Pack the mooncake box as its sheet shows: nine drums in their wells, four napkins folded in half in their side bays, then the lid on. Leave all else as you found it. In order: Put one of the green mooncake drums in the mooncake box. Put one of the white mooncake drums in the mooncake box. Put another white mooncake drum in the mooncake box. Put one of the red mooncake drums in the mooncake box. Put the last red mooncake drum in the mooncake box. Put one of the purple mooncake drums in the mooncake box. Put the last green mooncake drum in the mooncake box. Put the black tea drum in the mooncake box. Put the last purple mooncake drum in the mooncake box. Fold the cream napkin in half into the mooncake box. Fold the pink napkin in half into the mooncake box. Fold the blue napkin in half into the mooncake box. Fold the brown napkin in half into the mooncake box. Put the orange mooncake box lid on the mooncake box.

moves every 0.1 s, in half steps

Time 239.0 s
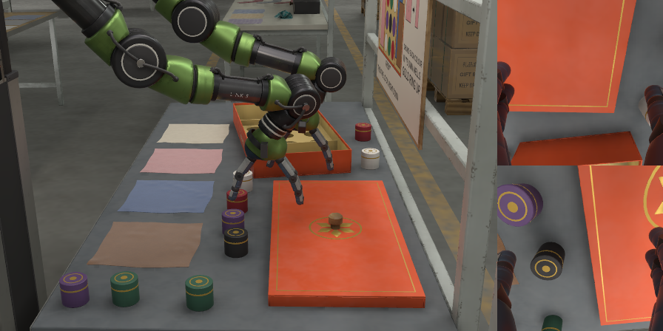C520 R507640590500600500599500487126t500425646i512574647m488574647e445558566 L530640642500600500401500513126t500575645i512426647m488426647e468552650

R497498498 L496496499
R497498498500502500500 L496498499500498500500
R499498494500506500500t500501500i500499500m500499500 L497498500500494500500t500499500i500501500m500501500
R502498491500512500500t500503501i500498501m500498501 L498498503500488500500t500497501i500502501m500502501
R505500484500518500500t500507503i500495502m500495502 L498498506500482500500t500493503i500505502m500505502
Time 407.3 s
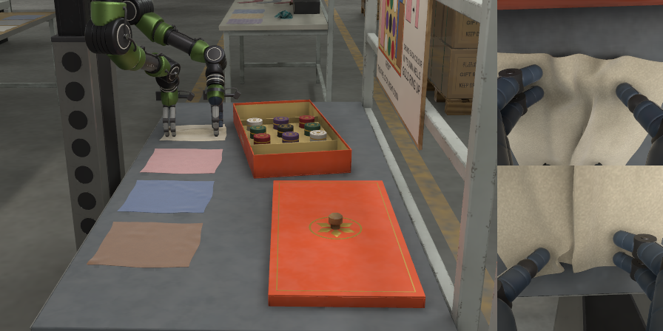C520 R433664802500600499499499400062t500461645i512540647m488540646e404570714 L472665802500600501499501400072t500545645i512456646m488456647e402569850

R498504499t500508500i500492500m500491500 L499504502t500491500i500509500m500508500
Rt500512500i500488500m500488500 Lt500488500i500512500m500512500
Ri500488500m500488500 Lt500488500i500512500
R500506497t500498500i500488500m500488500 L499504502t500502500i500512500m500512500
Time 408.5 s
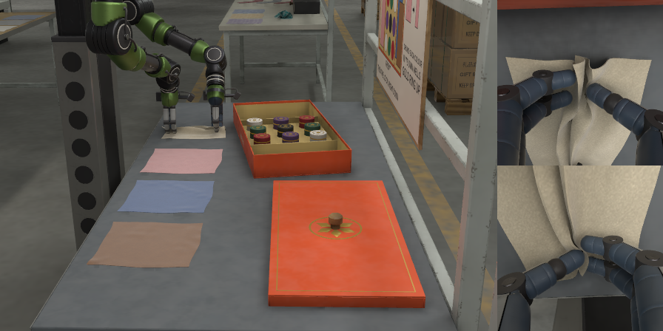C520 R433665802500600499499499400000t500495638i512509642m488510642e404571714 L472665802499600501499501400006t500512638i512489641m488488642e403569850

R499506502t500496505i500500502m500499502 L499504502t500489498i500512498m500512498
R498508499t500495504i500501502m500501502 L499504502t500494500
R498508499t500495503 L499506502t500499502i500504501m500504501
R498506499i500502502m500502502 L500506500t500502503i500501502m500501502
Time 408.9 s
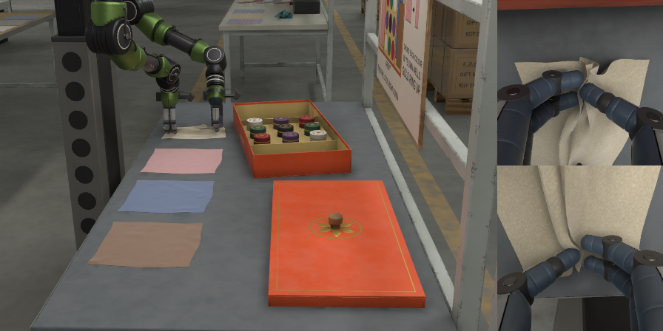C520 R433665802500600499499499400001t500491642i512509644m488510643e404570714 L472665802500600501499501400000t500508640i512495642m488494642e403569850

Rt500495502i500503502m500503502 Lt500504503i500499502m500499502
Ri500504502 Lt500505503i500498502m500498502
Rt500495502m500504502 Lt500505503i500498502m500497502
Ri500504502 Lt500505503i500497503m500496503
Lt500505503i500496503m500496503
Rt500495502i500504502
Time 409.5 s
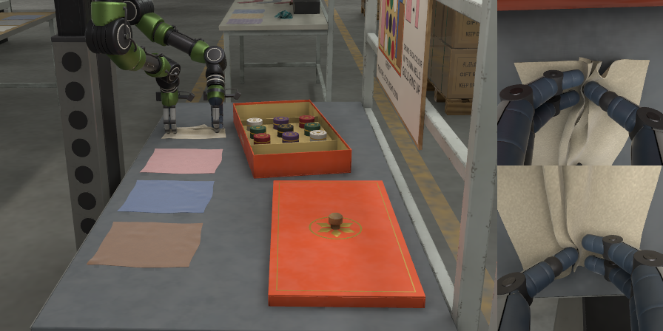C520 R433665802500600499499499400004t500489643i512510644m488511644e404571714 L472665802500600501499501400002t500512643i512495644m488493644e403569850

Rm500504502
Lt500504502i500497502
Rt500497502i500503502m500503502 Lt500502501i500498501m500498501
Rt500504499i500497499m500497500 Lt500495498i500504499m500504499
Rt500513494i500490496m500490497 Lt500487494i500510496m500510496
Rt500519490i500485493m500485494 Lt500481490i500514493m500514493
Ri500486494 Li500513494m500514494
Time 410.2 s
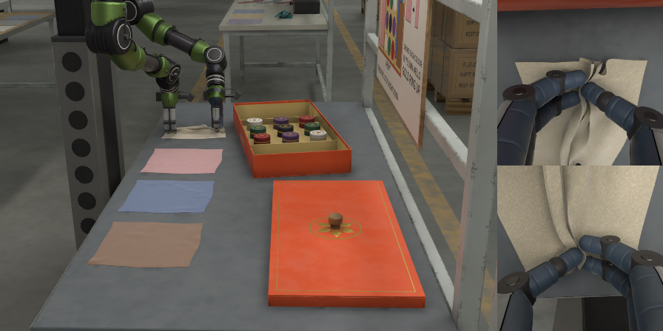C520 R433665802500600499499499400000t500495640i512507643m488507643e404571714 L472665802500600501499501400000t500509642i512497643m488495644e403569850

Rt500514493 Lt500484492
hold
Rm500489496
hold
Ri500487495 L497506500m500513494
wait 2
R500502500 L497504500
R500498500m500488495 L497500500
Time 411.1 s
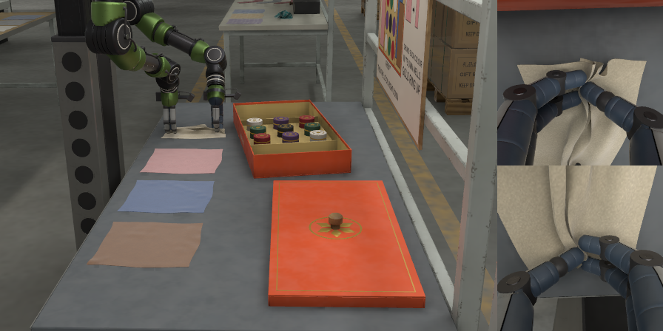C520 R433665802500600499499499400000t500495641i512507644m488506643e404571714 L472665802500600501499501400000t500509642i512497643m488496643e403569850

R500492500 L497494500
R500486500t500514492i500487494 L497486500i500513494
R498478499 L499480502t500484492
R498474499 L500474500
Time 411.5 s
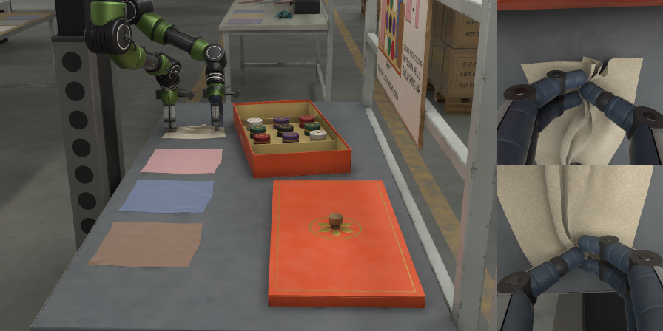C520 R433663802500600499499499400000t500495641i512507644m488505643e404570713 L472663802500600501499501400000t500508642i512497644m488497643e402569851

R498472499i500487494 L500472500m500512494
R498472499 L498472499
R498474499 L498472499
R499474502 L500472500
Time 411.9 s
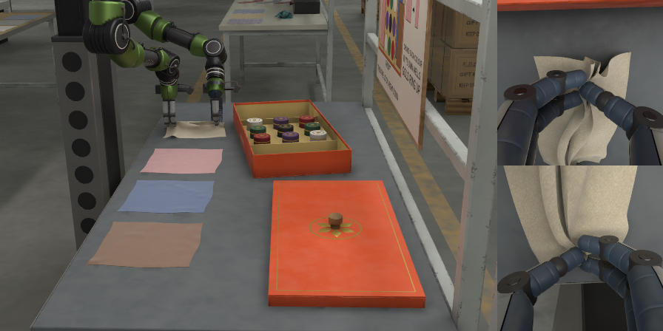C520 R433658802500600499499499400000t500495641i512507644m488505643e403570711 L472658802500600501499501400000t500508642i512497644m488497643e400568851

R499474502 L500474500
R500476500 L500476500
R500480500 L500482500
R500486500 L498486499
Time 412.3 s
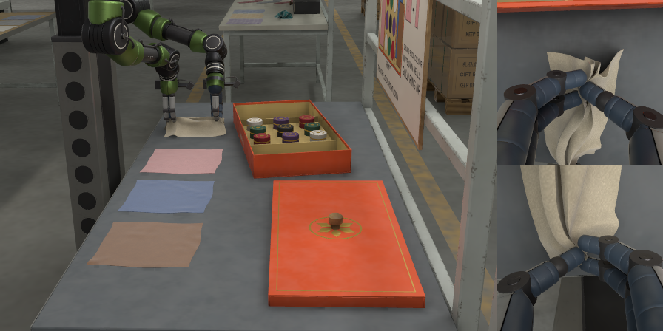C520 R433655802500600499499499400000t500495641i512507644m488505643e403570710 L472655802500600501499501400000t500508642i512497644m488497643e399568852

hold
hold
L500498500
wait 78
R498502499 L500502500
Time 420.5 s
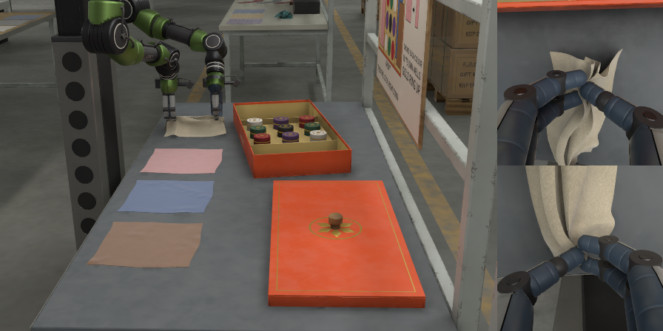C520 R433654802500600499499499400000t500495641i512507644m488505643e403570710 L472654802499600501499501400000t500508642i512497644m488497643e399568852

R498506499 L500506500
R498512499 L498512499
R500518500 L497518500
R500522500 L497522500
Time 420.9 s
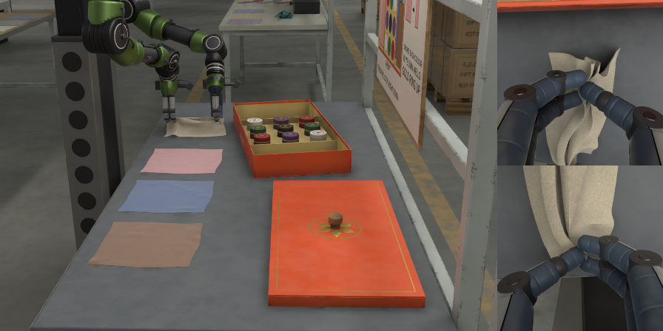C520 R433656802500600499499499400000t500495641i512507644m488505643e403570710 L472656802500600501499501400000t500508642i512497644m488497643e399568852

R500526500 L499526502
R500528500 L500526500
R499528502 L500528500
R498526499 L500526500
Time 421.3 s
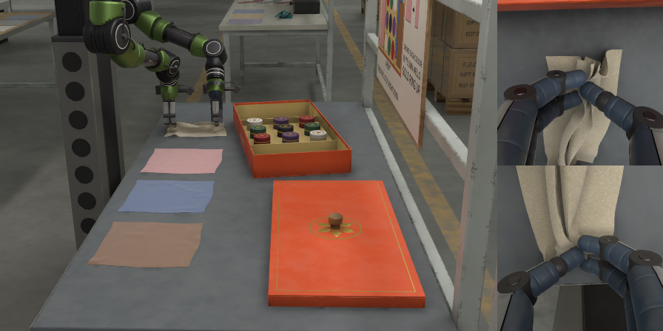C520 R433660802500600499499499400000t500495641i512507644m488505643e404570712 L472660802499600501499501400000t500508642i512497644m488497643e401568851

R498524499 L498524499
R498520499 L500520500
R500514500 L498514499
R499508502
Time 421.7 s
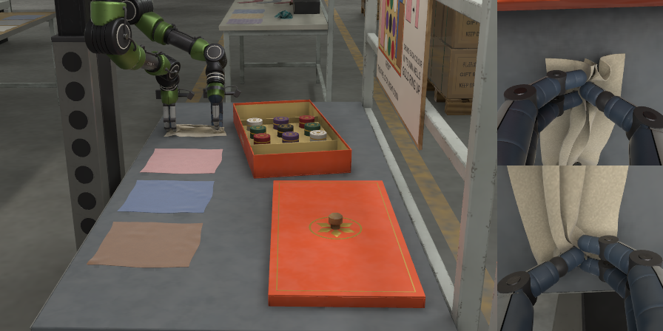C520 R433663802500600499499499400000t500495641i512506644m488505643e404570713 L472663802499600501499501400000t500508642i512497644m488497644e402569850

hold
hold
L499502502
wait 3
R498502499
R498504499 L498502499
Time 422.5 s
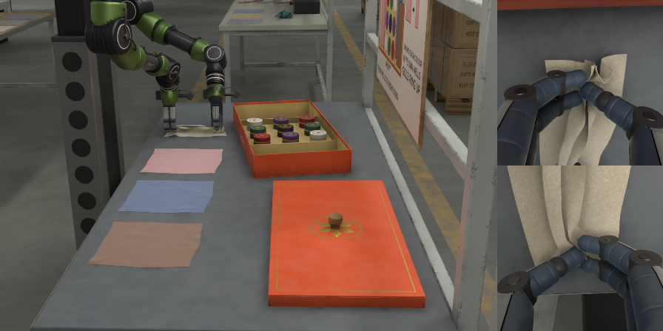C520 R433664802500600499499499400000t500495641i512506644m488505643e404570713 L472664802499600501499501400000t500508642i512497644m488497644e402569850

R498506499
R500506500 L500504500
R500506500m500489495 L500502500
L500502500
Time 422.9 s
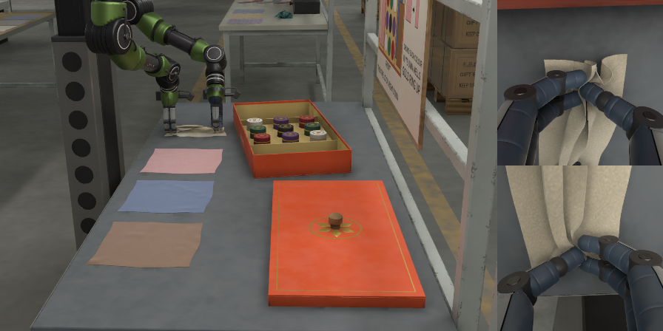C520 R433665802500600499499499400000t500495641i512507644m488505643e404570714 L472664802499600501499501400000t500508642i512498644m488497644e402569850

R498502499t500509496i500492497m500494498 L500500500t500489495i500508497m500507497
R498498499t500485505i500515504m500517505 L500498500t500512504i500483504m500483504
R498496499t500456506i500539505m500541505 Lt500536505i500461505m500462505
Rt500449505i500548503m500548503 Lt500546505i500453504m500454504
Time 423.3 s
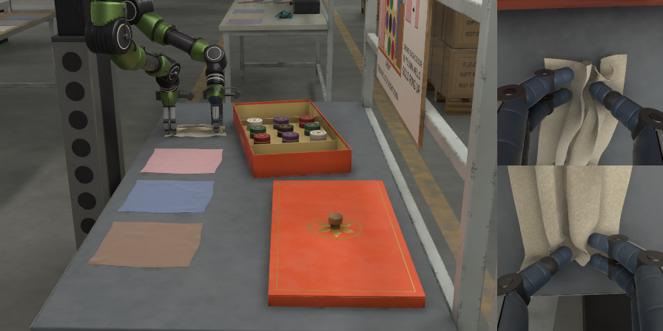C520 R433664802500600499499499400033t500475646i512525648m488525648e404570713 L472664802500600501499501400033t500526646i512477648m488476648e402569850

R498498499t500451499i500546499m500544500 Lt500542501i500463501
Rt500459494i500531495m500526497 Lt500532496i500467496m500471497
Rt500470492i500512497m500511498 Lt500523495i500482497m500485497
Rt500491497i500501499m500502499 L500498500t500509497i500491498
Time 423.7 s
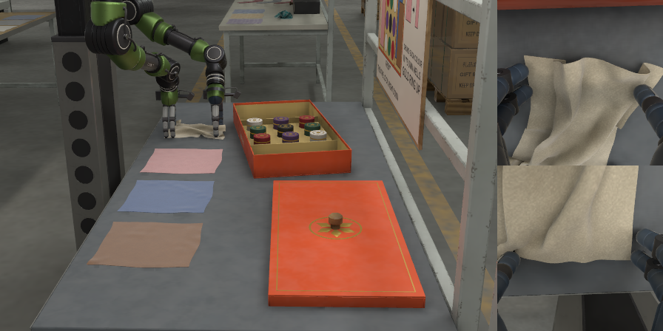C520 R433664802500600499499499400115t500428641i512561645m488559647e404570713 L472664802499600501499501400107t500565644i512441647m488443647e402569850

Rt500507502i500497501 L500500500t500498501i500499500
R500502500t500513504 Lt500493502
R500504500t500511503 L498504499
R500506500t500506502 L498504499
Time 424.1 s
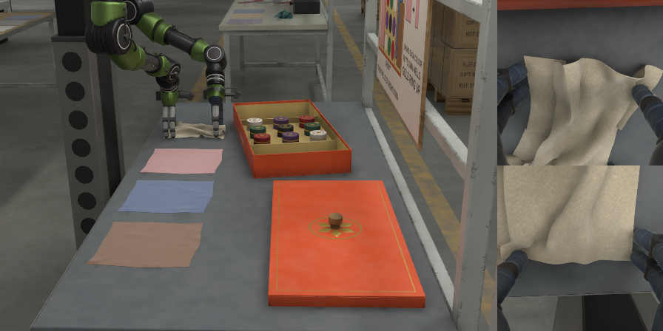C520 R433664802500600499499499400102t500439645i512559646m488558646e404570713 L472664802499600501499501400102t500561645i512441647m488441646e402569850

R500508500 L498506499t500498500
R500508500 L500506500
hold
hold
